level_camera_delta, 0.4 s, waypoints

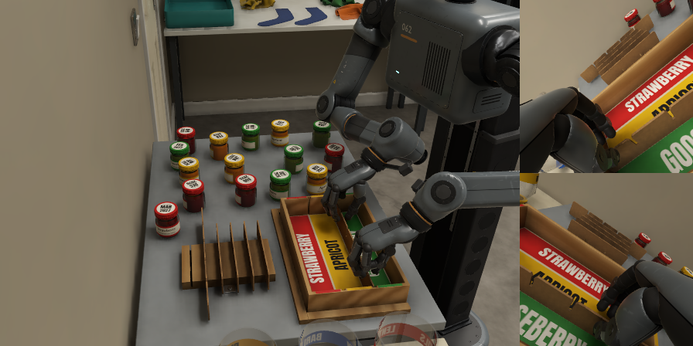R 197 731 981, -6 99 -12, -99 -8 -13, 13, tips 17 32 123, 25 61 124, 6 62 125, -13 41 64. L 223 719 785, -8 100 -4, 99 9 12, 14, tips 17 -32 123, 25 -62 125, 6 -62 125, -13 -40 65. Camera 793, 0 53 85, 100 0 0

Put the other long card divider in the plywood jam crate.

R451449500500500499501t500500501i500501500m500500500r500499502 L437460492502500497500t500500500i500500500m500501500r500500502
